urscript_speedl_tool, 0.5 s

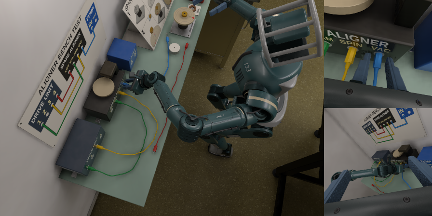R 184 830 769, -83 13 -55, -46 39 80, 110. L -154 1171 590, -72 66 22, 31 2 95, 29. Base. Camera 1229, 2 93 37, 100 -2 0

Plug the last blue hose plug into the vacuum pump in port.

speedl(in_tool([0.000, 0.000, 0.000, 0.00, 0.00, 0.00]), a=5) # right
rq_move(0) # right
speedl(in_tool([-0.020, 0.097, -0.116, -0.27, -0.04, 0.24]), a=5) # left
rq_move(189) # left
set_base([0.000, 0.000, 0.000])
